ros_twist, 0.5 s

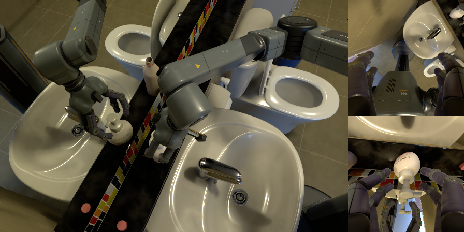R 600 -475 129, 26 -23 -94, 62 78 -2, 70, tips 22 -45 176, 22 45 176, -22 45 176, -22 -45 176. L 367 -52 523, 0 0 -100, 0 -100 0, 151, tips 22 88 176, 22 -88 176, -22 -88 176, -22 88 176. Camera 647 -156 856, -14 -46 -88, -93 37 -4

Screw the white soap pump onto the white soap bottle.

right_twist: {linear: {x: -0.053, y: 0.045, z: 0.029}, angular: {x: 0.00, y: 0.00, z: 0.00}}
right_gripper: {position: 0.071}
right_thumb: {thumb_x: 0.000, thumb_y: 0.000, thumb_z: 0.000}
right_index: {index_x: 0.000, index_y: 0.000, index_z: 0.000}
right_middle: {middle_x: 0.000, middle_y: 0.000, middle_z: 0.000}
right_ring: {ring_x: 0.000, ring_y: 0.000, ring_z: 0.000}
left_twist: {linear: {x: 0.000, y: 0.000, z: 0.000}, angular: {x: 0.00, y: 0.00, z: 0.00}}
left_gripper: {position: 0.151}
left_thumb: {thumb_x: 0.000, thumb_y: 0.000, thumb_z: 0.000}
left_index: {index_x: 0.000, index_y: 0.000, index_z: 0.000}
left_middle: {middle_x: 0.000, middle_y: 0.000, middle_z: 0.000}
left_ring: {ring_x: 0.000, ring_y: 0.000, ring_z: 0.000}
